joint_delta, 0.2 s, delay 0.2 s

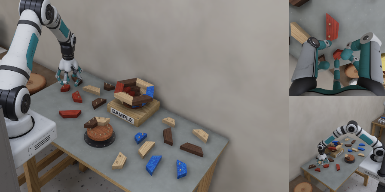R joints -24 47 88 0 45 -73, 606 244 82, 0 0 -100, -13 99 0, 58, tips 0 -37 147, 26 -8 108, 22 30 147, -22 30 146, -25 -9 108. Torso joints 756. Base. Camera -464 -790 1048, 72 39 -58, 52 -85 8

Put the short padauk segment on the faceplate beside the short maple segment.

R465572383504541407501i500500500m500500500r500500500l500500500 B500500500
